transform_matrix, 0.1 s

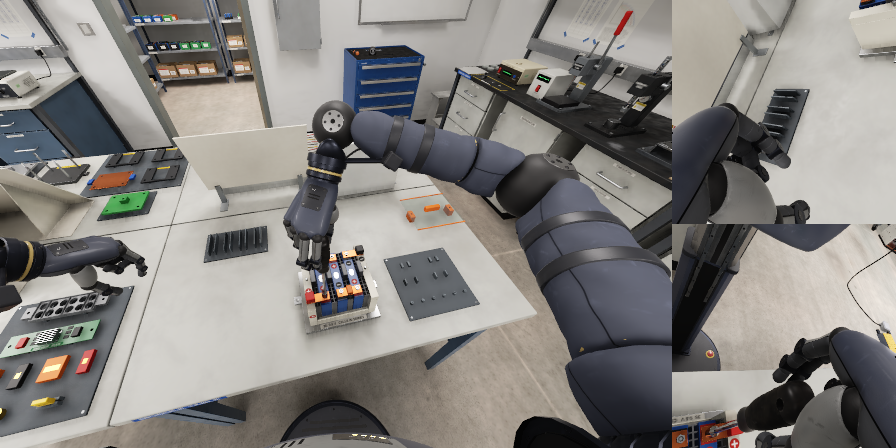R 397 13 305, -1 1 -100, -90 43 1, 45, tips 15 17 125, 24 76 125, 7 77 125, -10 40 66, -21 39 59. L 390 402 242, 0 0 -100, -82 57 0, 19, tips 15 -23 125, 16 -70 125, 6 -43 74, -10 -40 66, -21 -39 59. Base. Camera 130 -1 674, 67 -4 -74, -5 -100 0
right matrix: -0.430 -0.903 -0.006 0.397 -0.903 0.430 0.006 0.013 -0.003 0.008 -1.000 0.305; gripper: 0.045; thumb: 0.015 0.017 0.125; index: 0.024 0.076 0.125; middle: 0.007 0.077 0.125; ring: -0.010 0.040 0.066; little: -0.021 0.039 0.059
left matrix: -0.575 -0.818 0.002 0.390 -0.818 0.575 -0.001 0.402 0.000 -0.003 -1.000 0.242; gripper: 0.019; thumb: 0.015 -0.023 0.125; index: 0.016 -0.070 0.125; middle: 0.006 -0.043 0.074; ring: -0.010 -0.040 0.066; little: -0.021 -0.039 0.059
base: 0.000 0.000 0.000

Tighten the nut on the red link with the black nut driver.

right matrix: -0.427 -0.904 -0.006 0.397 -0.904 0.427 0.000 0.010 0.003 0.005 -1.000 0.305; little: -0.022 0.039 0.059
left matrix: -0.575 -0.818 0.002 0.390 -0.818 0.575 0.000 0.401 -0.001 -0.002 -1.000 0.243; thumb: 0.016 -0.023 0.125; index: 0.015 -0.070 0.125; middle: 0.006 -0.044 0.074
